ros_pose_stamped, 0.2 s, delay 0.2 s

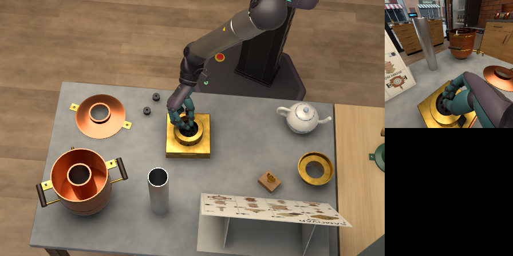R 594 -45 887, 32 54 -78, 83 -56 -4, 4, tips 14 36 124, 24 53 125, 6 57 125, -10 43 56, -22 42 51. Base. Camera 1344 281 2571, -40 -16 -90, -44 90 3
pose: {position: {x: 0.5943, y: -0.0448, z: 0.8871}, orientation: {x: -0.836, y: -0.437, z: -0.283, w: 0.173}}
gripper: {position: 0.0037}
thumb: {thumb_x: 0.0139, thumb_y: 0.0364, thumb_z: 0.1240}
index: {index_x: 0.0240, index_y: 0.0532, index_z: 0.1249}
middle: {middle_x: 0.0057, middle_y: 0.0571, middle_z: 0.1251}
ring: {ring_x: -0.0101, ring_y: 0.0434, ring_z: 0.0557}
little: {little_x: -0.0218, little_y: 0.0416, little_z: 0.0508}
base: {forward: 0.0000, left: 0.0000, turn_left: 0.000}

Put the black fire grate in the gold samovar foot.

pose: {position: {x: 0.5942, y: -0.0442, z: 0.8771}, orientation: {x: -0.836, y: -0.437, z: -0.283, w: 0.173}}
gripper: {position: 0.0000}
thumb: {thumb_x: 0.0155, thumb_y: 0.0494, thumb_z: 0.1198}
index: {index_x: 0.0222, index_y: 0.0476, index_z: 0.1228}
middle: {middle_x: 0.0055, middle_y: 0.0501, middle_z: 0.1220}
ring: {ring_x: -0.0102, ring_y: 0.0437, ring_z: 0.0555}
little: {little_x: -0.0214, little_y: 0.0416, little_z: 0.0508}
base: {forward: 0.0001, left: -0.0001, turn_left: 0.000}
